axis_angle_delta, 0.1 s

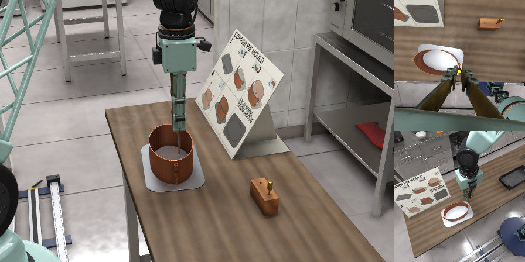R 466 -526 209, 0 0 -100, -98 22 0, 12. Base. Camera -766 -81 908, 81 -33 -49, -38 -93 0

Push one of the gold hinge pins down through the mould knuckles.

position: 0.2 0.5 -0.9; gripper: 0.0
base: 0.0 0.0 0.0
